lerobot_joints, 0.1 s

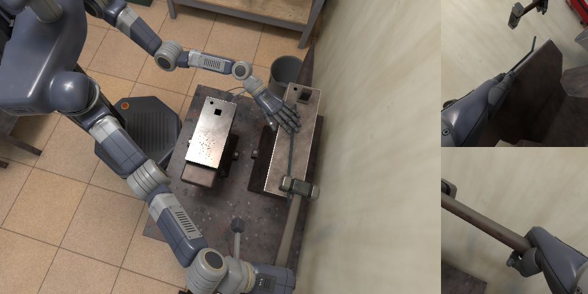R joints 53 91 6 23 31 -65 -33, 600 -703 946, 41 -3 -91, 85 -35 39, 0, tips 12 46 116, 21 27 113, 6 39 71, -10 36 67, -23 38 65. L joints -32 64 12 33 38 -37 -55, 685 -232 764, 37 -44 -82, -45 68 -57, 30, tips 56 -104 75, 27 -144 97, 4 -154 101, -18 -143 98, -40 -122 85. Torso joints 350. Camera 447 -604 1646, 3 32 -95, 100 -8 0
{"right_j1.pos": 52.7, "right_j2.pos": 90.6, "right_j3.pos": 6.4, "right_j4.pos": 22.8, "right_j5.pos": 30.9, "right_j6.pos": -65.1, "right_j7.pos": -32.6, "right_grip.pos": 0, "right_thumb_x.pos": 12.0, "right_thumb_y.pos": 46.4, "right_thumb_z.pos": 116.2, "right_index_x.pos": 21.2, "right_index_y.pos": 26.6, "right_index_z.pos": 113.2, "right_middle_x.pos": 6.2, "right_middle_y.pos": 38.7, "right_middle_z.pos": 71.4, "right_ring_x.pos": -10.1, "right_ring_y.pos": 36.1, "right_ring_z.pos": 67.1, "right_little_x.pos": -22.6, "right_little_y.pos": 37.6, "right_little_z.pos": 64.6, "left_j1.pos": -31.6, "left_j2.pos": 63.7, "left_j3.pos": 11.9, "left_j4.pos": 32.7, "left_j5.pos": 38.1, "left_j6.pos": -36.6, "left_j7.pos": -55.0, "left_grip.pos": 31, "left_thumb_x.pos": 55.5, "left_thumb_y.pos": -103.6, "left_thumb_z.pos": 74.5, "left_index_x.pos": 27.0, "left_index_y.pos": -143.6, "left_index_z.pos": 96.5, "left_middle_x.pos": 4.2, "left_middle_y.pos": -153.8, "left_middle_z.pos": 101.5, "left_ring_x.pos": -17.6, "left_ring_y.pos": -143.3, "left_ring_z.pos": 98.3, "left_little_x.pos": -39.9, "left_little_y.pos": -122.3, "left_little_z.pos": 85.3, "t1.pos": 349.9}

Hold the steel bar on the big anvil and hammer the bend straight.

{"right_j1.pos": 51.4, "right_j2.pos": 94.8, "right_j3.pos": 11.1, "right_j4.pos": 24.0, "right_j5.pos": 34.6, "right_j6.pos": -72.3, "right_j7.pos": -21.3, "right_grip.pos": 0, "right_thumb_x.pos": 17.1, "right_thumb_y.pos": 57.6, "right_thumb_z.pos": 112.0, "right_index_x.pos": 23.4, "right_index_y.pos": 15.9, "right_index_z.pos": 104.8, "right_middle_x.pos": 6.2, "right_middle_y.pos": 38.7, "right_middle_z.pos": 67.6, "right_ring_x.pos": -9.6, "right_ring_y.pos": 38.0, "right_ring_z.pos": 62.7, "right_little_x.pos": -20.2, "right_little_y.pos": 39.3, "right_little_z.pos": 59.2, "left_j1.pos": -31.1, "left_j2.pos": 65.1, "left_j3.pos": 11.8, "left_j4.pos": 27.0, "left_j5.pos": 36.7, "left_j6.pos": -37.4, "left_j7.pos": -53.3, "left_grip.pos": 16, "left_thumb_x.pos": 55.5, "left_thumb_y.pos": -103.6, "left_thumb_z.pos": 74.5, "left_index_x.pos": 25.9, "left_index_y.pos": -142.9, "left_index_z.pos": 97.4, "left_middle_x.pos": 4.6, "left_middle_y.pos": -139.2, "left_middle_z.pos": 115.2, "left_ring_x.pos": -16.8, "left_ring_y.pos": -138.8, "left_ring_z.pos": 103.2, "left_little_x.pos": -38.7, "left_little_y.pos": -112.0, "left_little_z.pos": 95.5, "t1.pos": 349.4}
